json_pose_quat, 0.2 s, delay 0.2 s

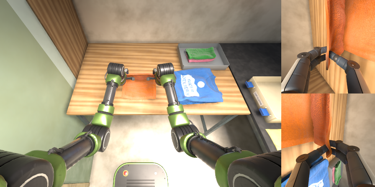R 724 -103 137, 79 14 -59, 58 11 80, 0, tips 0 -6 142, 12 7 144, -12 7 144. L 724 104 138, 79 -14 -59, -58 11 -80, 0, tips 0 6 142, 12 -7 144, -12 -7 144. Base. Head 0 57. Camera 105 0 860, 54 0 -84, 0 -100 0
{"right": {"position": [0.724, -0.103, 0.137], "rotation": [0.289, 0.573, 0.685, 0.346], "gripper": 0.000, "thumb": [0.000, -0.006, 0.142], "index": [0.012, 0.007, 0.144], "middle": [-0.012, 0.007, 0.144]}, "left": {"position": [0.724, 0.104, 0.138], "rotation": [0.290, -0.572, 0.686, -0.345], "gripper": 0.000, "thumb": [0.000, 0.006, 0.142], "index": [0.012, -0.007, 0.144], "middle": [-0.012, -0.007, 0.144]}, "base": [0.000, 0.000, 0.000], "head": [0.001, 1.001]}

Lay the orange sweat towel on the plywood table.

{"right": {"position": [0.683, -0.103, 0.098], "rotation": [0.260, 0.580, 0.703, 0.318], "thumb": [0.000, 0.009, 0.134], "index": [0.012, -0.003, 0.139], "middle": [-0.012, -0.004, 0.139]}, "left": {"position": [0.683, 0.104, 0.099], "rotation": [0.262, -0.579, 0.704, -0.317], "thumb": [0.000, -0.009, 0.134], "index": [0.012, 0.006, 0.139], "middle": [-0.012, 0.005, 0.139]}}
